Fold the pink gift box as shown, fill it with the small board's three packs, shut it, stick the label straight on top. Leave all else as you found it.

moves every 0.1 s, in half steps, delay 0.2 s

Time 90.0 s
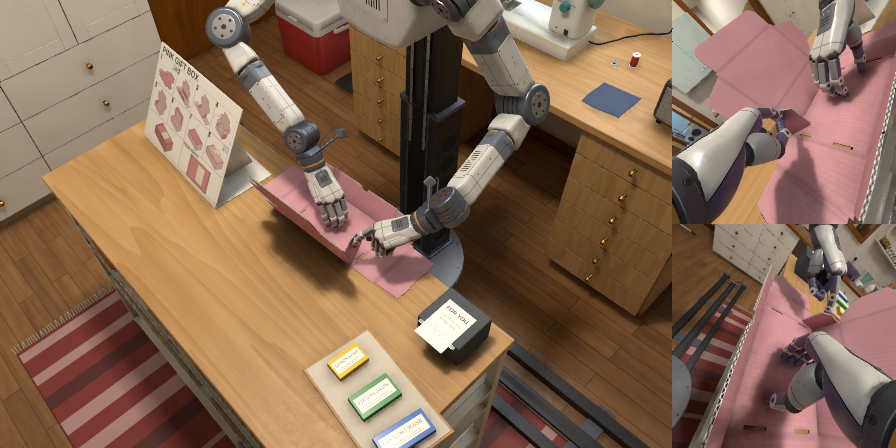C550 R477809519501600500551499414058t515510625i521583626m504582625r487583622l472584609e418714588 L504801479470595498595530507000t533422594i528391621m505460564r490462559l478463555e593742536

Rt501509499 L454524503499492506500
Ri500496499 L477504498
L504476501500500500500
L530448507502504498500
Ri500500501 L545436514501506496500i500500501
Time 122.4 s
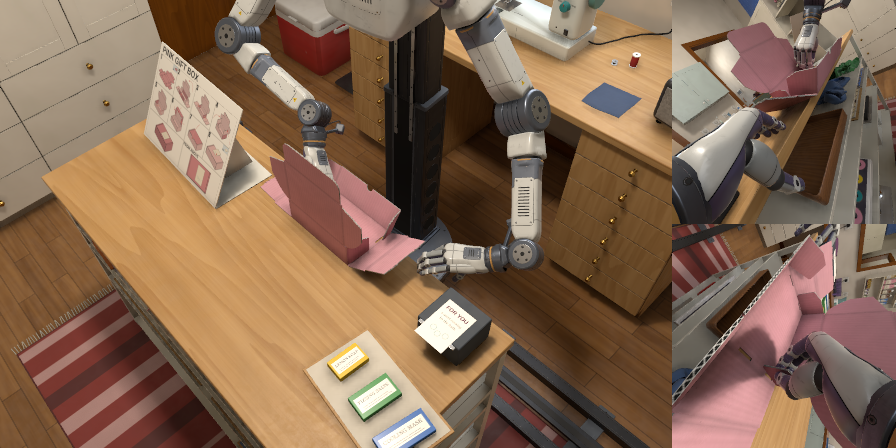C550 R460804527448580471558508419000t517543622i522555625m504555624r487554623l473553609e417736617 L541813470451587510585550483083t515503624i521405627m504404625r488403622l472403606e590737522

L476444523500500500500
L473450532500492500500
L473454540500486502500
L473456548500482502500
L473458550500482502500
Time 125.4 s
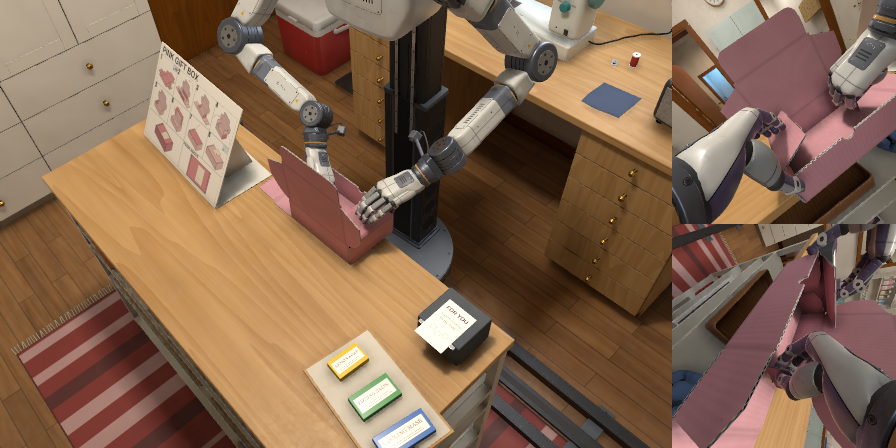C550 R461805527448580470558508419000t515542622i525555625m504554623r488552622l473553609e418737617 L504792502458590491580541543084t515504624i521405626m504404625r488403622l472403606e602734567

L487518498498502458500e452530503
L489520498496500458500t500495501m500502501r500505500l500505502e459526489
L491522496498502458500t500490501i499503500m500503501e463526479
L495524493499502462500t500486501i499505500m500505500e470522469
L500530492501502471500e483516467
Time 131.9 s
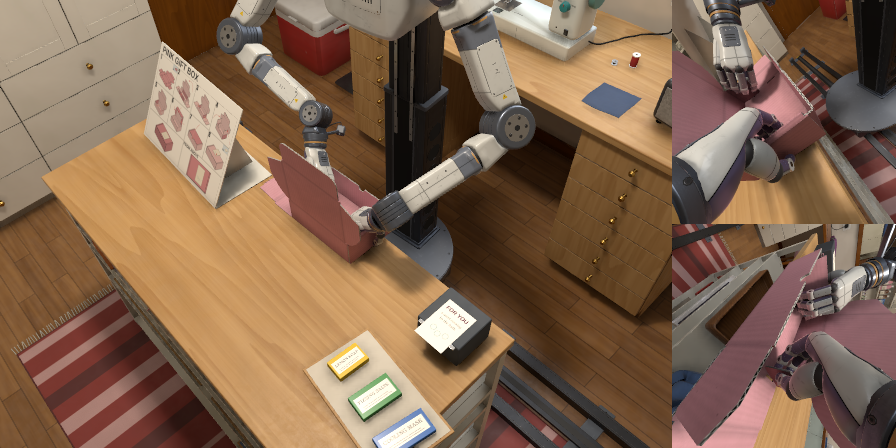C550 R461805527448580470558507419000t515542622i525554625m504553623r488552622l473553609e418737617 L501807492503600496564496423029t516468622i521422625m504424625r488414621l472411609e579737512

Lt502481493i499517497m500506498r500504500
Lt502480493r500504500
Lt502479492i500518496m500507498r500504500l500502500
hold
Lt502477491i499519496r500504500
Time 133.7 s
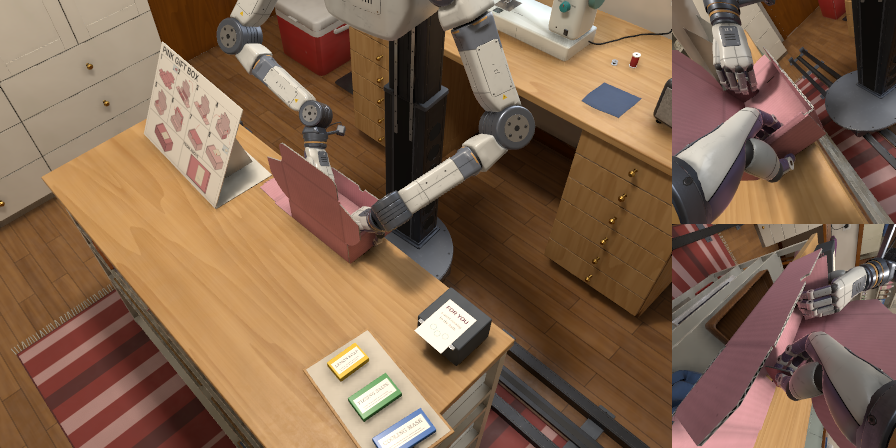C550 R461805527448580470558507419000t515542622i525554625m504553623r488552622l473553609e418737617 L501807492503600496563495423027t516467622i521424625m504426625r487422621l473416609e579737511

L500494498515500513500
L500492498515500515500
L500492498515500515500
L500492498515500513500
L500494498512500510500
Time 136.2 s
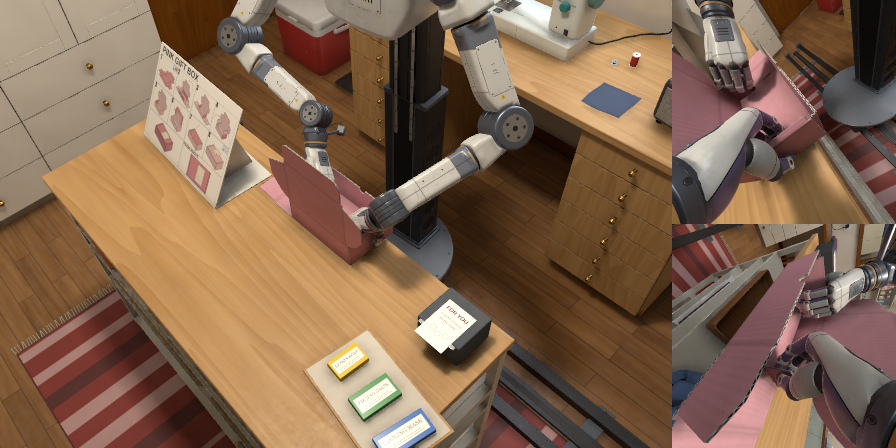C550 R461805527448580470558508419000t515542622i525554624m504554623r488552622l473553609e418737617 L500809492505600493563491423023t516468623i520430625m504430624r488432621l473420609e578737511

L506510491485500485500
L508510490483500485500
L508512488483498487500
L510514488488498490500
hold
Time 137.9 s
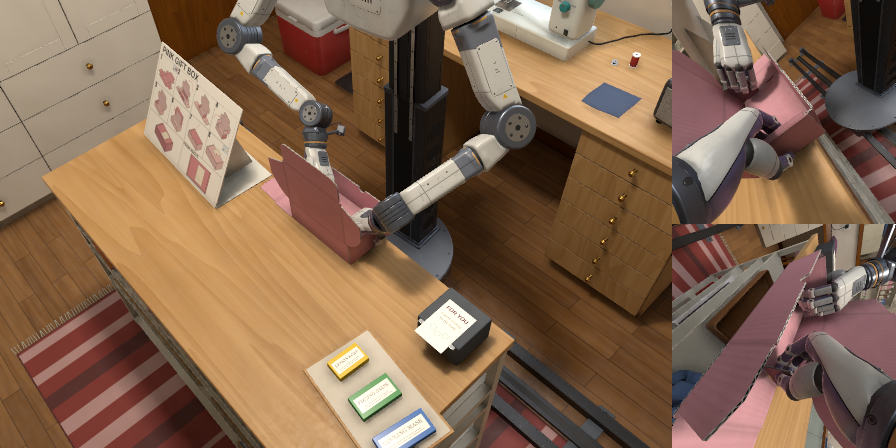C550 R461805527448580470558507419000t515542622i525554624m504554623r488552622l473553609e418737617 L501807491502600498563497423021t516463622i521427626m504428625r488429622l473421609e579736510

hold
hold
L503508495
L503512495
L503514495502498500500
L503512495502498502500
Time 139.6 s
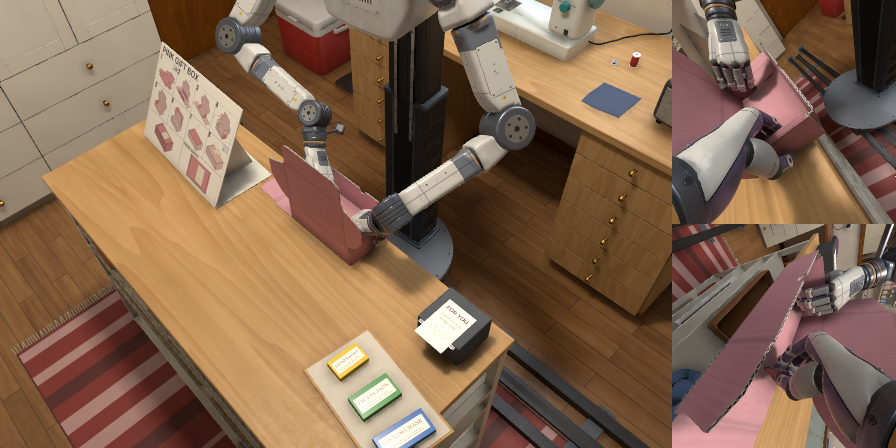C550 R460804527448580471558508419000t515541622i524555625m504555624r487554622l473553609e417736617 L501809491504600495563494423020t516464623i520428626m503429625r488431621l473422609e579736511

R541436525499504496500t500499500i501502500m500502500r500501499l500503500
R540436527500508490500t500490501i500509500m500510501r501508499l500509500
R528448527502514481500t500476502i500519501m500520502r500521500l500524501e495500515 Lt502474488l500502500
R513462524503520473500t500467502i499530501m500532501r500535500l499529501
R502472522504522469500t501466501i499536500m500536501r500534502l500531496
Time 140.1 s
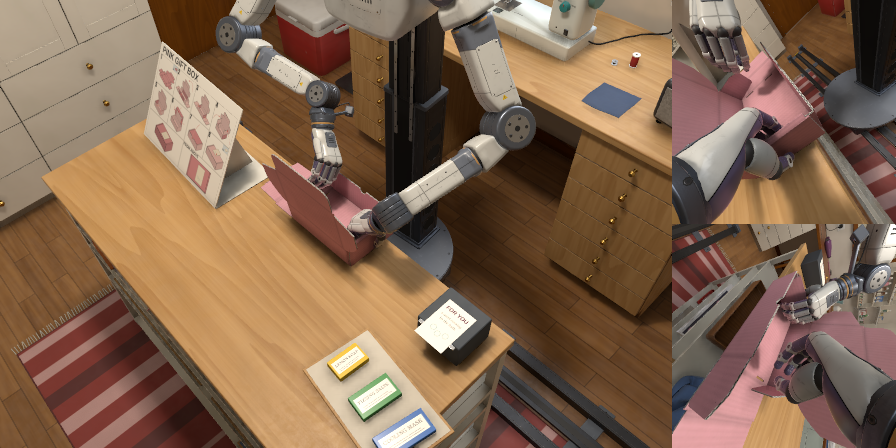C550 R468792533451583473555506417015t515533623i525562625m504563624r488560621l472562609e417737619 L502809491504600495563493423020t516464623i520429626m504429625r488431621l473424609e579736511

R502476522506524466500t501475499i497526499m500526500r500525500l500523492
R503474524504524467500t500484498i496513498m500516499r500514499l501514493 Ll500502500
R503474524504524469500t500491498i497506498r500509499l500507496
R503476524504522469500i499504499l499505497
R502476522504522469500
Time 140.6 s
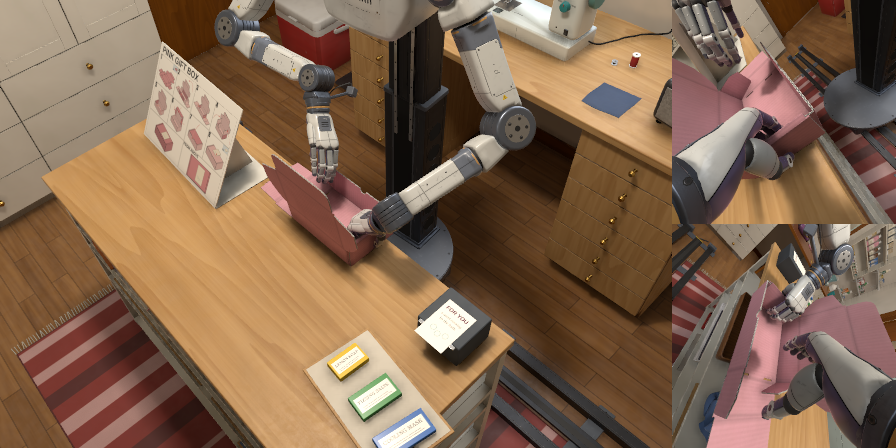C550 R470785539471594484538496408096t515491624i522602625m504605625r488603622l473599605e415736626 L502809491504600495564493423020t516464623i520429626m504429625r488431621l473427609e579736511

R502478522504522469500t500499500 Ll500502500
R502478522505522471500
R501482518503518475500
R503486514502512481500 Ll500502500
R501494506500506490500
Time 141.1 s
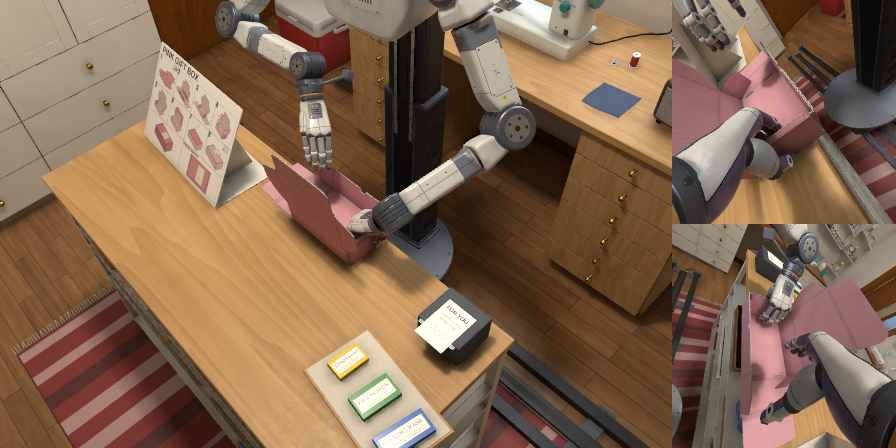C550 R471779545493599490520492402096t515488623i521606624m504606625r488607622l472601604e415736635 L502809491504600495564493423020t516464623i520429626m504429625r488431621l473429609e579736511

R500498502
R500502500500502500500 Lt503474488l500502500
hold
hold
R500500498 Ll500502500
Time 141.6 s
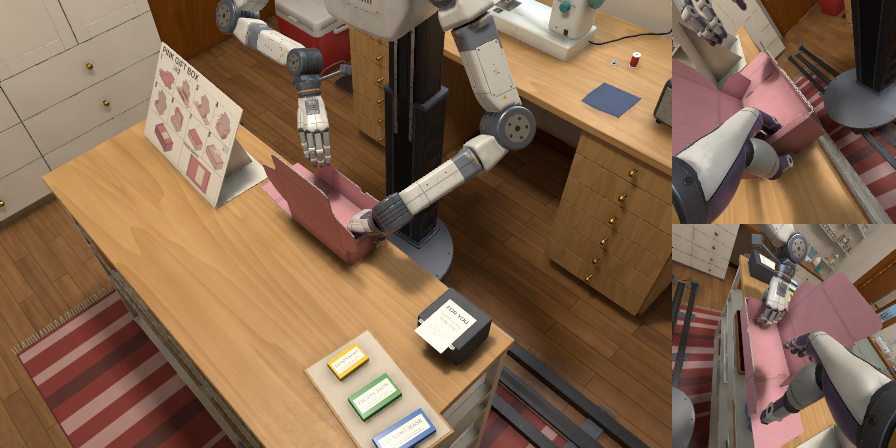C550 R472778547501600491513491401096t515488623i521606624m504606625r488607622l472601604e415735639 L502809491504600495564493423020t516464623i520429626m504429625r488431621l472432609e579736511

hold
Rt501500500i500501500
Rt519508502i501508497m500504500r500501499
R500500500t548540497i502517491m500518497r499509497l499504498
Rt557570479i504531479m501533488r498516493l495512492
Rt533588459i504528478m501532485r496529483l491517487
Rt492578456i503519483m501522486l490516485
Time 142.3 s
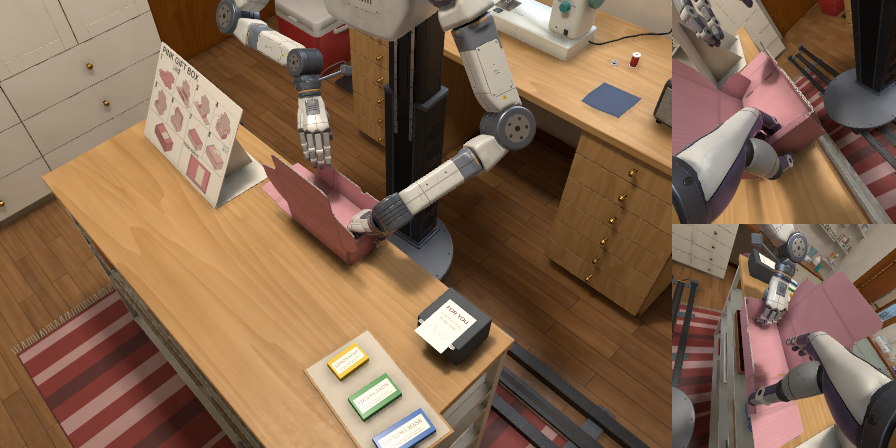C550 R472778546501600491513491401096t540500625i522614621m504614625r487610621l472601604e415735639 L502809491504600495564493423020t516464623i520429626m504429625r488431621l472434609e579736511

Rm500511491r497515489l493510490
Rt483519488m500507493r499507494
Rt494503500i501496504m500492506r499501499
Rt496493509i502488511m500442521r502469517l500491506
Rt490485515i503478518m500399495r505417510l506452514
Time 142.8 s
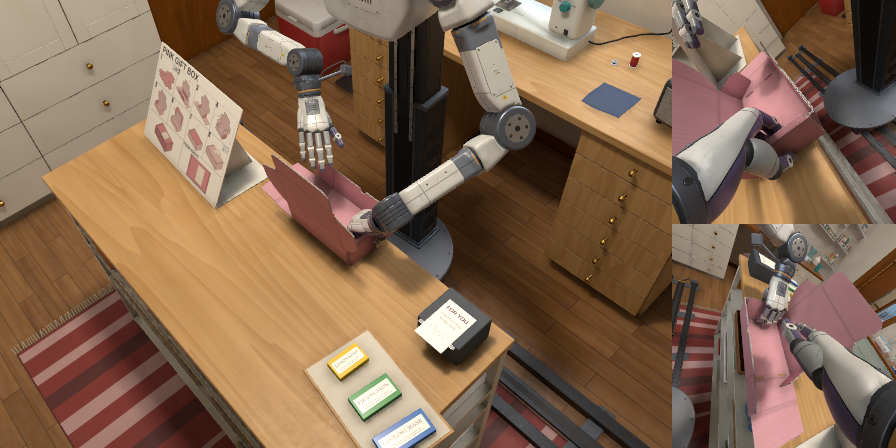C550 R472778546501600491513491401030t559601576i526642598m505650606r483641602l462618591e415735639 L502809491504600495564493423020t516464623i520429626m504429625r488431621l472434609e579736511

Rt481481515i501473517m501410451r507403467l514424489
Rt480484509i500482511m494455441r505437442l515436457
Rt486491504i500490504r502481454l513473454
Rt495497500m502499492l504496476
Rt499498501m501500496l501500493
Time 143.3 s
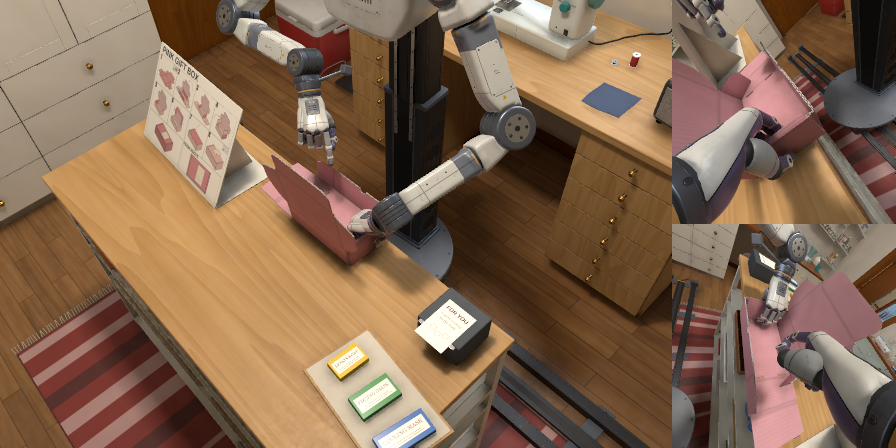C550 R472778546501600491513491401000t536581594i529612621m504540570r490536571l478537571e415735639 L502809491504600495564493423020t516464623i520429626m504429625r488431621l472434609e579736511

R505502495r500500498
R524504475502504500500t500499500m500501498r500500498l500500498e517516462
R545506451506508501500r500500498l500500498 L500504498
R566506428506512501500r500500498l500500498 L493504493500500500500
R578510416508514500500 L485502487
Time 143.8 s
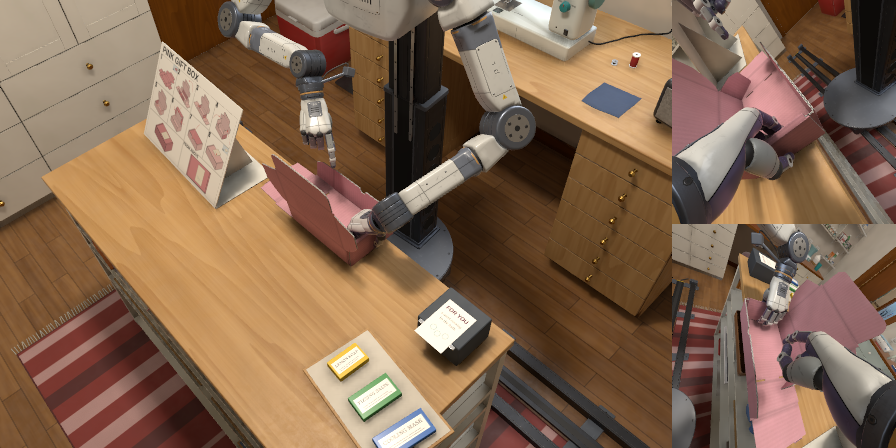C550 R474778545501600492512492401000t533578595i529610621m505540564r490536561l479537557e416736636 L502809491504600495564493423020t516464623i520429626m504430625r488431621l472434609e579736511

R583510411508516500500r500501499l500501499 L480502481
R581512411506516501500e595524398 L480502481
R576520418504512501500r500501499e587512412
R566530428504508501500e576504428 L495502497
R553536445502506500500e560502452
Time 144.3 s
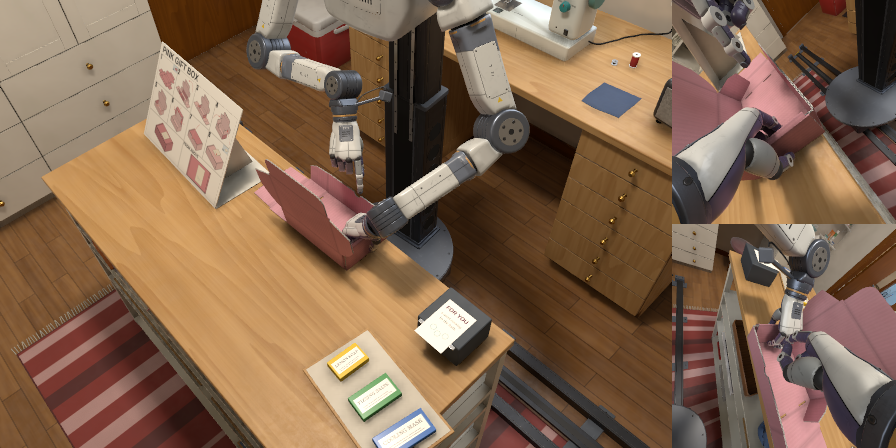C550 R494781523500600499499499400000t533578594i529610621m505540564r490537559l478537555e437746612 L498809488504600495563493423020t517464623i521429626m504430625r488432621l472434609e575737509

R536536465 Li500517496r500505498l500501500
R517524482
hold
hold
hold
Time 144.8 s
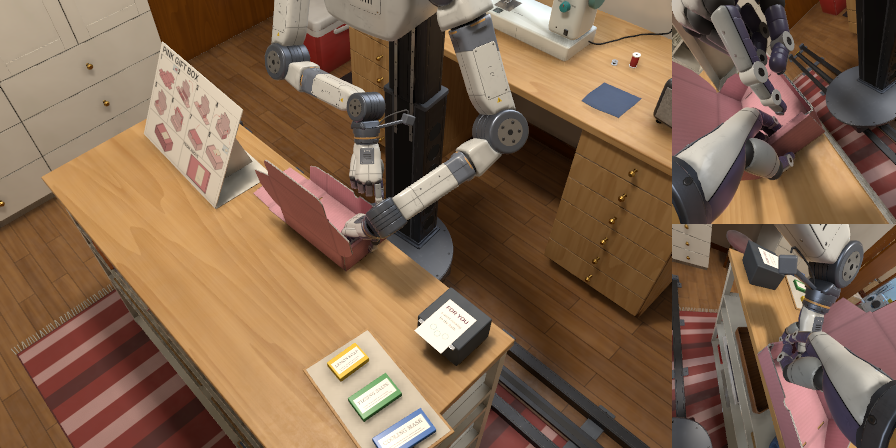C550 R504788513500600500495500400000t533578594i529610621m505540564r490538559l478538555e450747600 L498809488504600495563493423020t517464623i521429626m504430625r487432621l472435609e575737509

hold
hold
R502500500
hold
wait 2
R503512493500498500500e489492486
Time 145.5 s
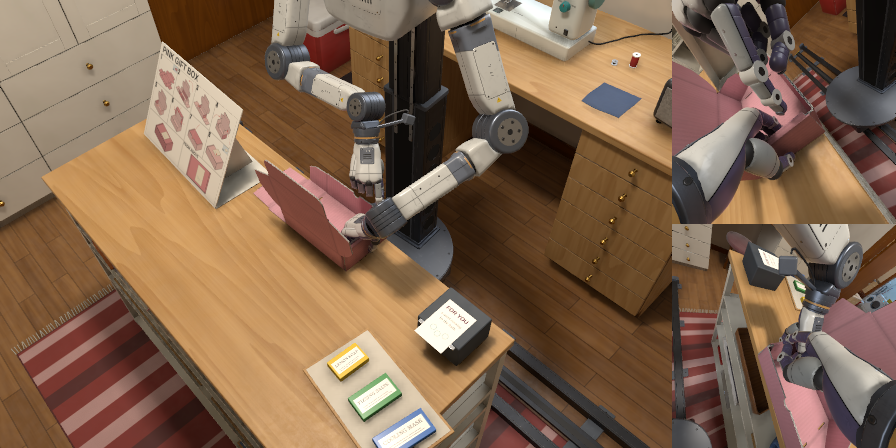C550 R504788513500600500495500400000t533578594i529610621m505540564r490538559l478538555e450747600 L498809488504600495563493423020t517464623i521429626m504430625r487432620l472435609e575737509

R504522491500496500500e481488477
R501526494e484490483
R500522500
R497518505 Lt501474488r501503499l500499500
R496516509
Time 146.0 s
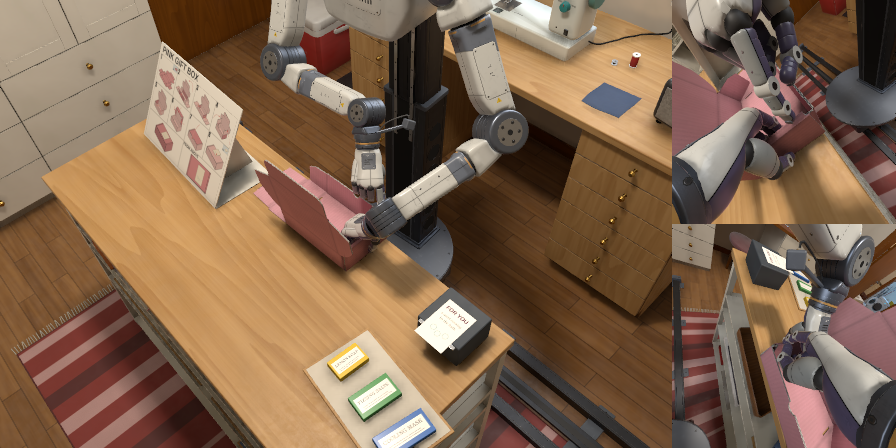C550 R505792512500600500497500400000t533578594i529610621m505540564r490538559l478538555e448745597 L498809488504600495563493423020t517464623i521429626m504430625r487432620l472435609e575737509

R494520509i500498501
R494522509i500498501
R494526509
R492530510
R490532510i499495503
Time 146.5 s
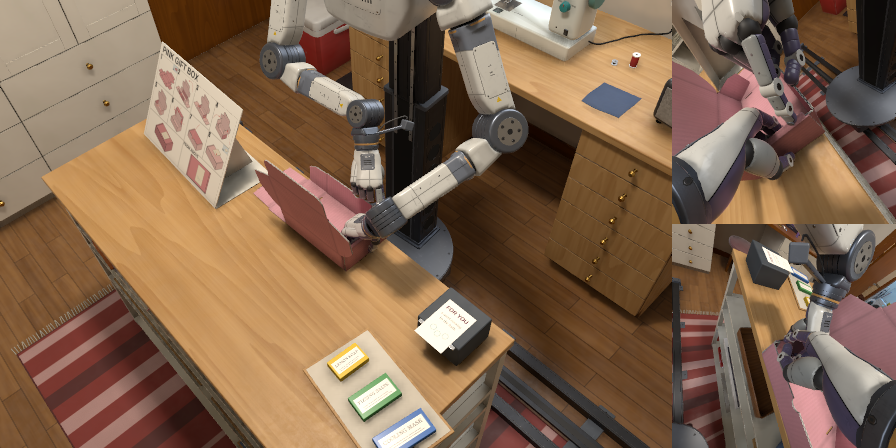C550 R504794513501600497497497400000t533578594i530615619m505540564r490538559l478538555e447746600 L498809488504600495564493423020t517464623i521429626m504430625r488432620l472434609e575737509

R490534510i498493504
R491532508i497491505
Ri497488506
Ri496485507
Ri496483507
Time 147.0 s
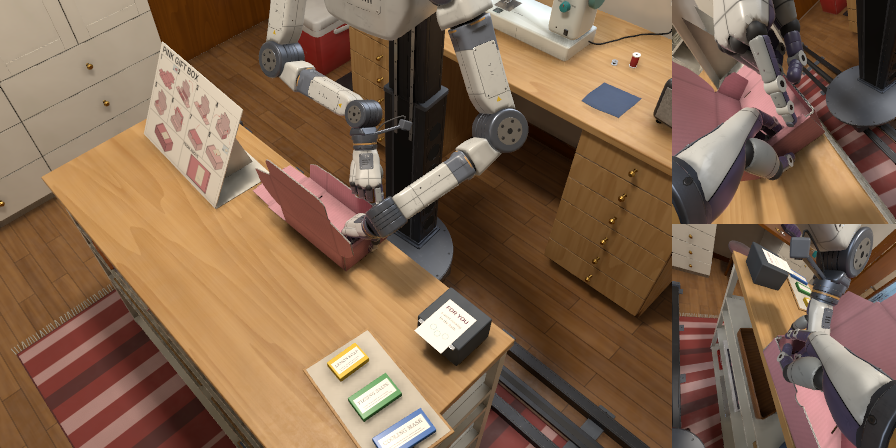C550 R504795514502600494498494400000t533578594i531622616m505540564r490538559l478538555e446747602 L498809488504600494564493423020t516465623i521430626m504430625r488433620l472434609e575737509

Ri496482508
R493528505i496481508 Lt500480492i500513497m500508498r500502500l500501500
R491532508i496480508 Lt499483493i500511497m500507498r500501500
R489536508i496478508 Lt499485495i500510498m500506498
R490538510i496477508 Lt499487495i500509498m500505498l500499500
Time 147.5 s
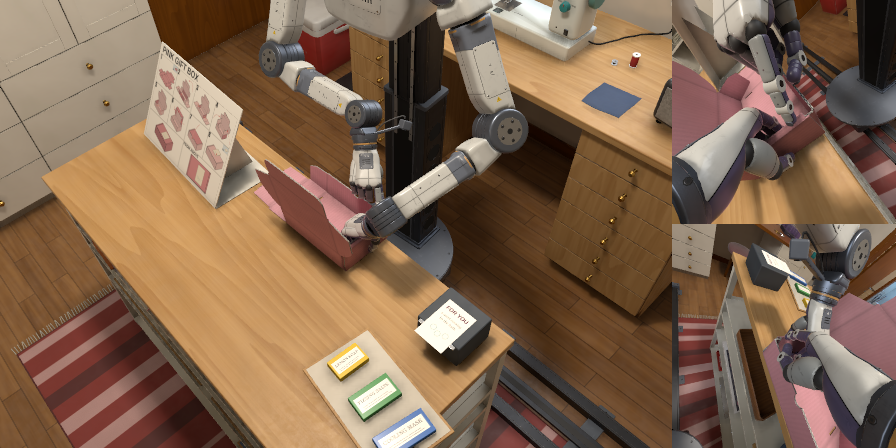C550 R504795514502600493498493400000t533578594i530620617m505540564r490538559l478538555e446747603 L498809488504600494564493423020t516465623i521429626m504430625r488432621l472434609e575737509

R490540510i496475508 Lt499488496i500508498
R488542512i496474509
Ri496471510 Lt500487496i500507499m501504499
Ri495470510 Ll500501500
R490540510i494468511 Lt500488496
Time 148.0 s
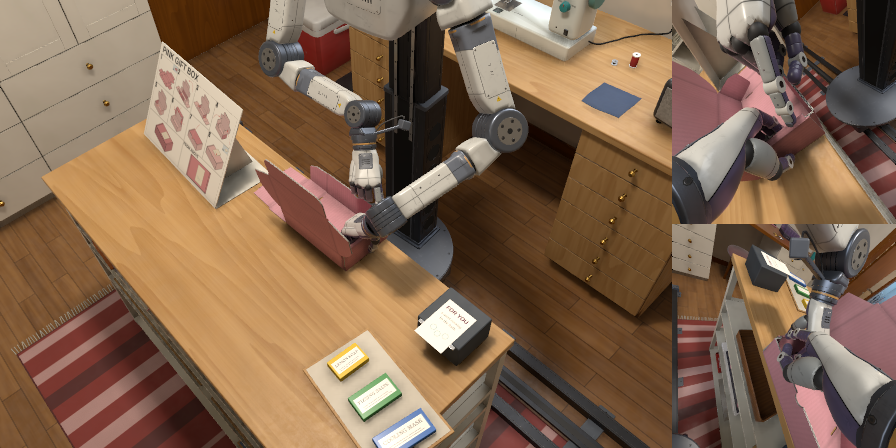C550 R504796515502600491498491400000t533578594i531622616m505540564r490538559l478538555e446747604 L498809488504600494564493423021t515466623i521430626m503431625r488432621l472434609e575737509

Ri494466511
Ri494464511
Ri494463511 Lt500491497i500505499m500503499r500501500l500499500
Ri494462510 Lt500497500i500502500m500501500r500501500l500499500
R488542512 Lt500501500i500499500m500499500r500499500
R489544514i494462510 Lt500501500i500498500m500498500r500498500l500499500
R489546514i493462510 Ll500499500
R489548516
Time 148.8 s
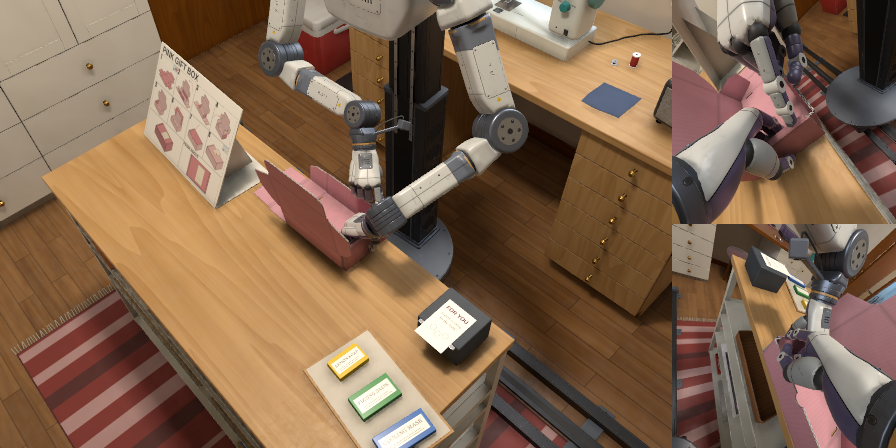C550 R504796514503599490498490400000t533578594i531621616m505540564r490538559l478538555e446747604 L498809488504600495564493423023t516467624i521429626m504430625r488432621l472434609e575737509

Li500501500
Lm500501500
R489548514
hold
hold
Ri494461510 Lr500502500
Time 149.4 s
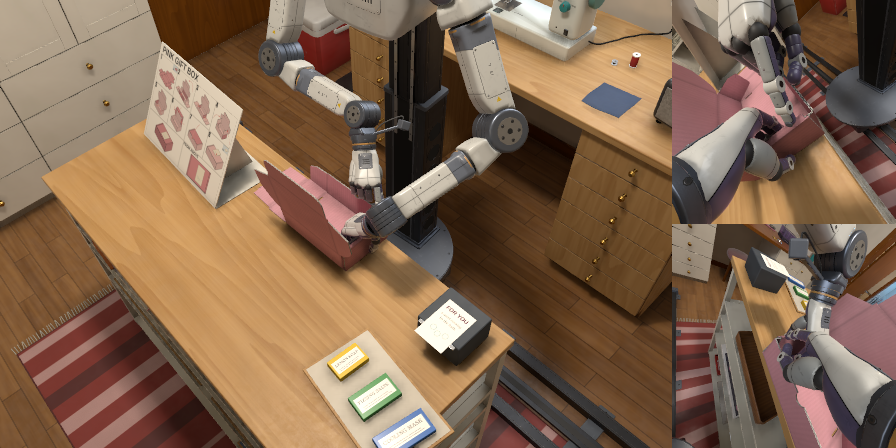C550 R504796515503599489498489401000t533578594i530621616m505540564r490538559l478538555e445747605 L498809488504600495564493423026t515468623i521427626m504428625r488430621l472433609e575737509

L499504494i500502499r500503500
L498506492t500500499
L498506492
hold
Lt499507501i500503499m500502500r500499501l500496500
Lt500502501m500501500l500498500
Ri495461510 Lt501494499i500505499m500502499r500501500
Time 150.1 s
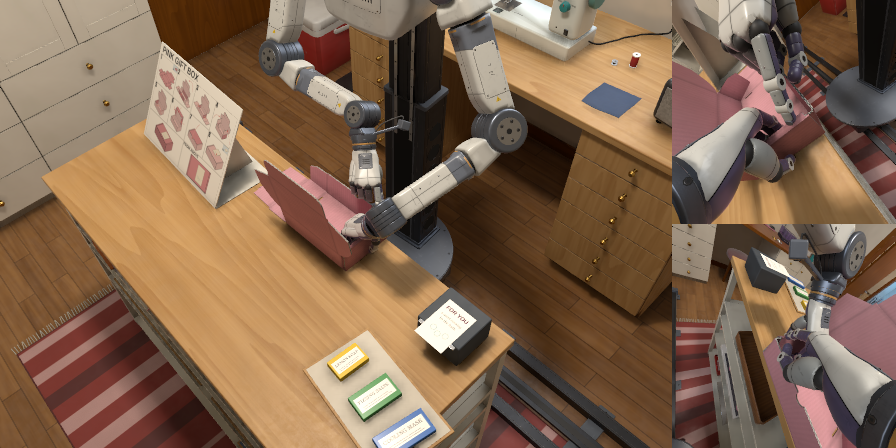C550 R504796515503599489498489401000t533578594i530621616m505540564r490538559l478538555e446747605 L498809488504600495563493423025t516468623i521428625m504428625r488432621l472433609e574737509

Lt502485496i500508499m500503499r500502499l500501500
Lt502482495i499511498m500505499r500503499
Lt502475490i499516496m500507498r500503499
R489546514 Lt502476489i499515496m500506498r500503500
Lt503475489i500516495m500507498l500503500
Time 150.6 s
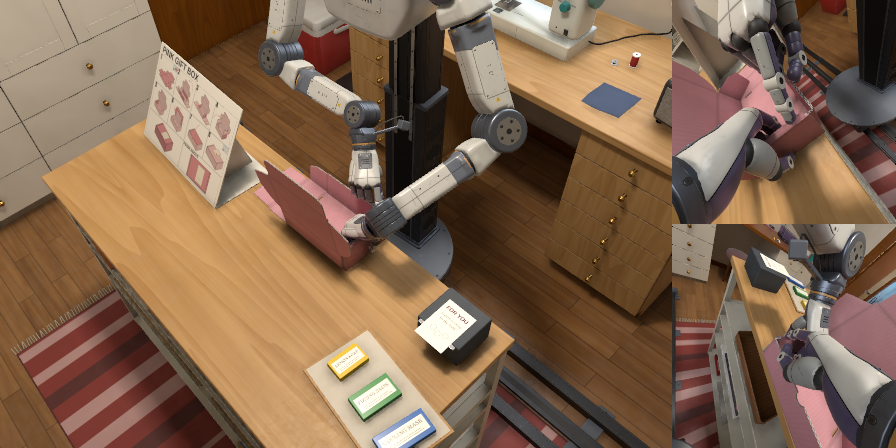C550 R503796515503599489498489401000t533578594i530621616m505540564r490538559l478538555e446747605 L498809487504600495564493423018t516465622i521432625m504432624r488433621l472431609e574737509

Lm500507498r500502500l500504500
Li500515495r500503500
Lt503478489i499515495m501507498r500503499l500503500
Lm501508498r500504499
Li499515495l500502500
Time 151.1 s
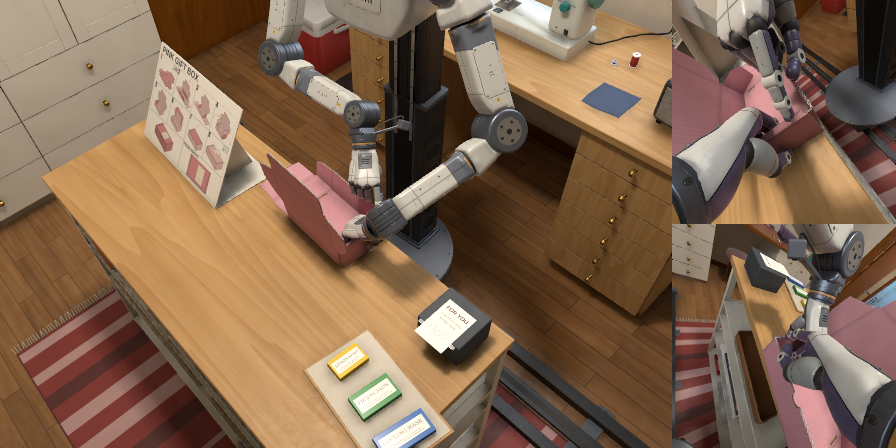C550 R503797515503599489498489401000t533578594i530620617m505540564r490538559l478538555e445747605 L498809487505600494563493423006t515458621i521437624m504436623r488436621l472435609e574737509

Lt504477489l500502500
Li499515495
Lt504477489i499514495
Lt503483493i499511497m500505499
R490548512 Lt503488495i499508497m500504499r500502500
Lt502490497i500507498m499503499r500501500
Lt502492497i500506498
R488550512 Lt502492498i500505499m500502500
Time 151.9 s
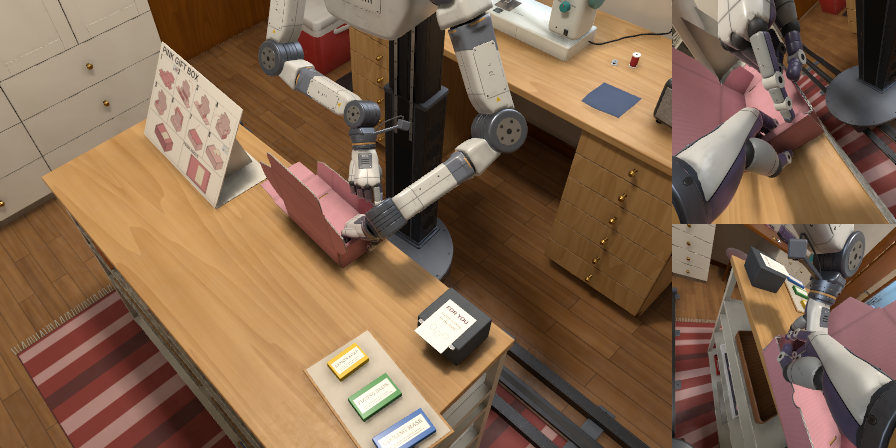C550 R503797515503599489498489401000t533578594i530620616m505540564r490538559l478538555e445747605 L498809488504600495563493423006t515459622i521438625m505438624r488437621l472438609e574737509

Lt502493498i500504499
Ll500502500
R490550514 Li499505499m500503499
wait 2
R489552514
R489556514 Lt501495499i500504499
R487558517 Lt501496499i500503499m500502499
R487560519 Lt501497499r501500500
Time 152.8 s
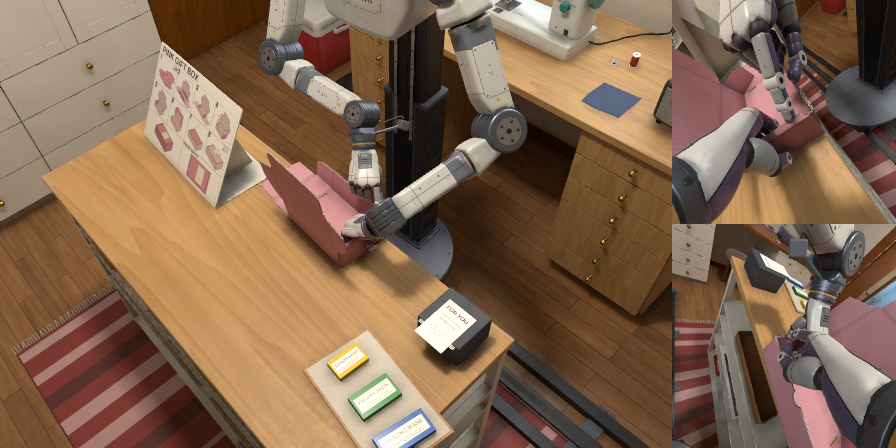C550 R503797515503599488498488401000t533578594i530621616m505540564r490538559l478538555e445747606 L498809488504600494563493423008t515461623i521438625m504438625r488437621l472439610e574737509

R487560517 Lt501497499i500502499r500499500
R487560517i495460511 Lm500501500
R489560514
R489558514i494458512
hold
